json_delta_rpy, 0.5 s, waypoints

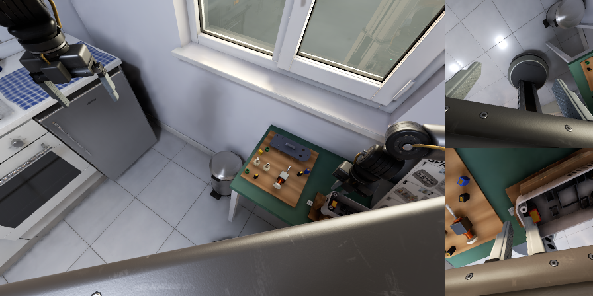R 279 -469 161, 1 0 -100, -84 -54 -1, 20. L 530 253 482, 0 0 -100, 0 -100 0, 110. Base. Camera 118 -12 799, 54 -10 -84, -18 -98 0

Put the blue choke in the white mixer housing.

{"right": {"position": {"x": 99.6, "y": -1.1, "z": -3.0}, "rotation": {"roll": 0.2, "pitch": 0.5, "yaw": -35.9}, "grip": 0.25}, "left": {"position": {"x": 1.2, "y": -0.1, "z": -0.5}, "rotation": {"roll": 0.0, "pitch": 0.1, "yaw": 0.0}}}
